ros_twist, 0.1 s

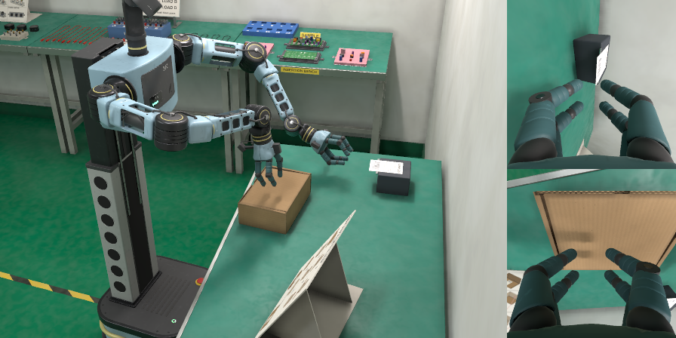R 532 -51 149, 21 0 -98, 0 100 0, 39, tips 19 -28 131, 19 27 131, -19 28 131, -19 -27 131. L 699 255 95, 94 -10 -33, 34 5 94, 23, tips 18 20 131, 19 -20 131, -19 -20 131, -19 20 131. Base. Camera 1110 -1570 1193, -33 78 -53, 93 38 -2

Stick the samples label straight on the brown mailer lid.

right_twist: {linear: {x: 0.000, y: 0.000, z: 0.000}, angular: {x: 0.00, y: 0.00, z: 0.00}}
right_gripper: {position: 0.039}
right_thumb: {thumb_x: 0.000, thumb_y: 0.000, thumb_z: 0.000}
right_index: {index_x: 0.000, index_y: 0.000, index_z: 0.000}
right_middle: {middle_x: 0.000, middle_y: 0.000, middle_z: 0.000}
right_ring: {ring_x: 0.000, ring_y: 0.000, ring_z: 0.000}
left_twist: {linear: {x: 0.000, y: 0.000, z: 0.000}, angular: {x: 0.00, y: 0.00, z: 0.00}}
left_gripper: {position: 0.023}
left_thumb: {thumb_x: 0.000, thumb_y: 0.000, thumb_z: 0.000}
left_index: {index_x: 0.000, index_y: 0.000, index_z: 0.000}
left_middle: {middle_x: 0.000, middle_y: 0.000, middle_z: 0.000}
left_ring: {ring_x: 0.000, ring_y: 0.000, ring_z: 0.000}
cmd_vel: {linear: {x: 0.113, y: 0.000}, angular: {z: -0.03}}
